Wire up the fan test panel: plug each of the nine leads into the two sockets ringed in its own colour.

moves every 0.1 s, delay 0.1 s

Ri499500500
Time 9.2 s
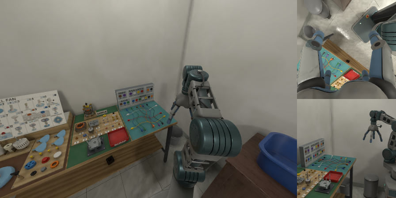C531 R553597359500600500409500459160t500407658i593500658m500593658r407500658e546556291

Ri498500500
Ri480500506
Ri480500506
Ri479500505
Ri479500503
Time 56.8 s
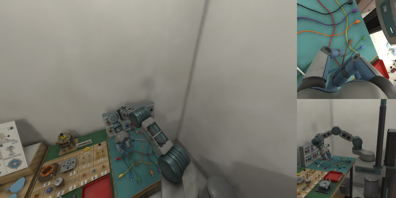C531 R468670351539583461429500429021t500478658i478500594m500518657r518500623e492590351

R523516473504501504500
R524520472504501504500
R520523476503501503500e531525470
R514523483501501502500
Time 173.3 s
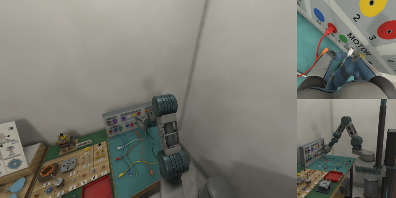C531 R488671418470571564590500543002t500490658i477500594m500510657r517500622e521564340

Rt500508496m500484491
Rt500510494m500483489
Rt500512493
Rt500513491
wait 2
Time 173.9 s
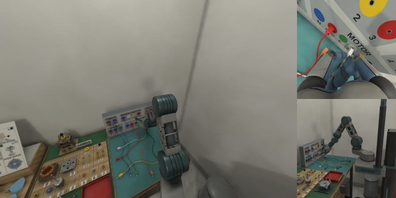C531 R488671418470571564590500543000t500490657i477500594m500510657r517500622e521564340

hold
R498499502
R497498505
R496498508
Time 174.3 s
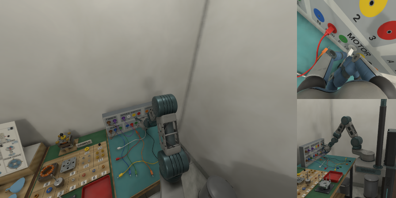C531 R487671418470571564590500543000t500490657i477500594m500509656r517500622e521564340

R495498510t500503500m500495498
R494498512t500505500m500492497
R493498514t500508499m500488494
R494499513t500511497m500485492
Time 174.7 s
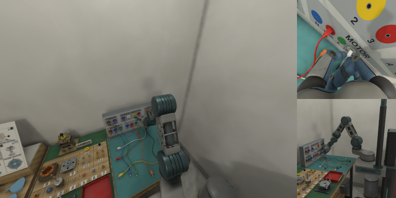C531 R486671420470572563590500543001t500489658i477500594m500510657r517500622e520564341

R493499516t500513494m500484491
Rt500514492m500483490
hold
hold
hold
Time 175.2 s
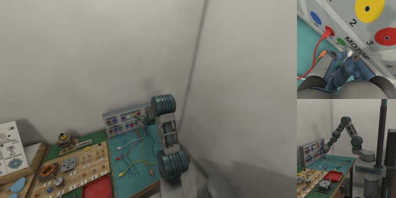C531 R486670421470572563590500543000t500491658i477500594m500510657r517500622e519565342

Rt500489499m500508500
hold
Rt500489498m500508500
Rt500487499m500508500
Rt500494501m500502501
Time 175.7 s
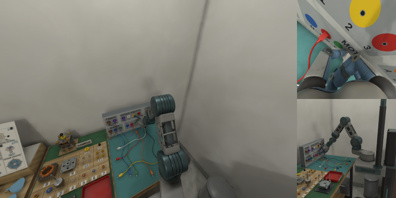C531 R485671423470571564590500543017t500481657i477500594m500517657r517500622e519565342

Rt500499502m500500501
Rt500504501m500498501
hold
Rt500503500
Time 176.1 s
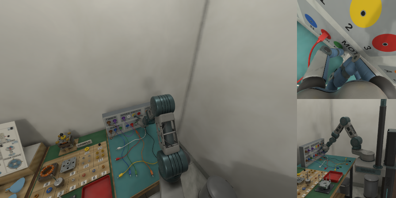C531 R485670423470571564590500543024t500476658i477500594m500519657r517500622e519565343

Rt500501500
hold
hold
R500496499
R501493497
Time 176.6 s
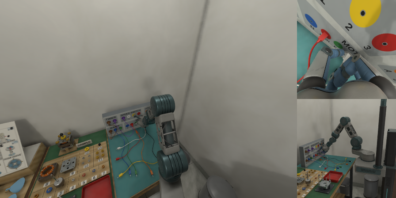C531 R485670423470571564590500543021t500478658i477500594m500518658r517500622e519565343

R504488493499500499500
R508486488498500499500
R514485480496500498500
R519486474493501497500
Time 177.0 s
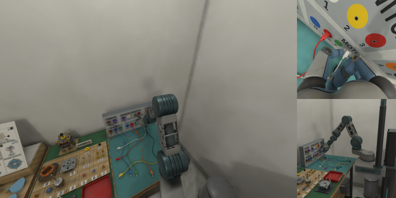C531 R487665420470572563590500543021t500478658i477500594m500518658r517500622e521562338

R525490468490501495500
R529495464487501494500
R528499465487501494500e518493474
R524500470489501495500
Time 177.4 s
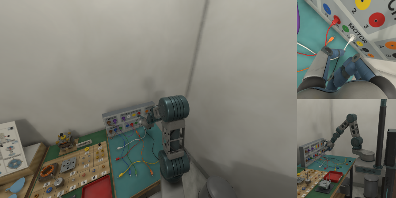C531 R498662406476582552591500542021t500478658i477500594m500518658r517500622e527557325

R518501478492501496500
R512501486494501498500
R506501493
hold
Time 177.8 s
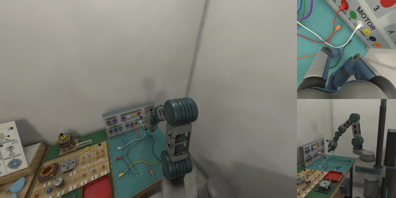C531 R504662397480588544591500540021t500478658i477500594m500518658r517500622e532556318

hold
hold
R498501506502500500500
R497501512505500502500
R494501522509501504500
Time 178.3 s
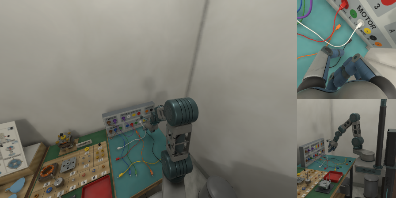C531 R504662398481588544591500540021t500478658i477500594m500518658r517500622e531556319

R493501529513501506500
R491504532515501506500
R493509530514502505500
R495516522510501504500
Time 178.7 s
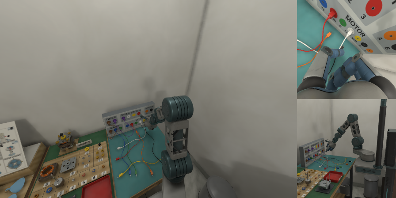C531 R501663409475578557592500539021t500478658i477500594m500518658r517500622e530558326

R497522513506501503500
R499526505
R498528501
R497527499
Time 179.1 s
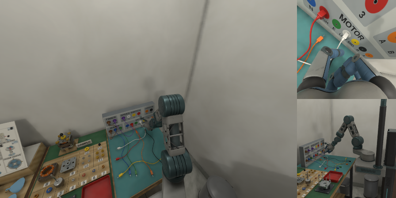C531 R500671416473571565593500538021t500478658i477500594m500518658r517500622e527563338

R495525497
R494521497
R494517497
R497513499
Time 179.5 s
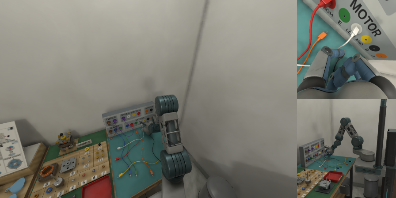C531 R498682415473571565593500538021t500478658i477500594m500518658r517500622e524568347

R499509499
hold
hold
hold
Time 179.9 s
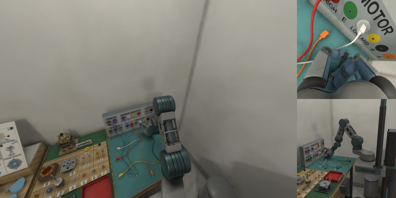C531 R497686414473571565593500538021t500478658i477500594m500518658r517500622e522571350

Rt500506500m500491500
hold
Rm500491499
Rm500494498
Rt500502499m500492496
